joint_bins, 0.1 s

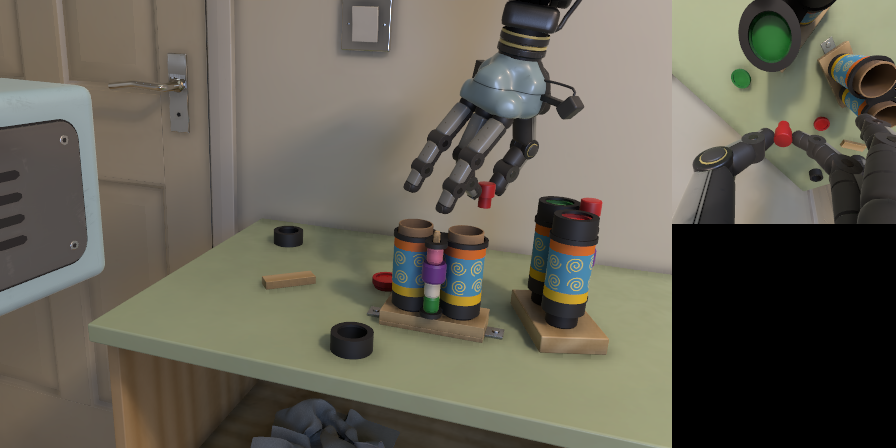R joints 40 60 45 84 -38 47 -139, 846 -129 942, 12 17 -98, -86 50 -1, 20, tips 0 -24 176, 30 100 173, 0 19 178, -30 105 171. Torso joints 582. Camera -14 -318 1144, 86 42 -30, 44 -90 3

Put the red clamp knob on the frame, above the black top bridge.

135 124 134 139 126 130 112 9 128 128 127 128 128 128 128 128 128 128 126 129 128
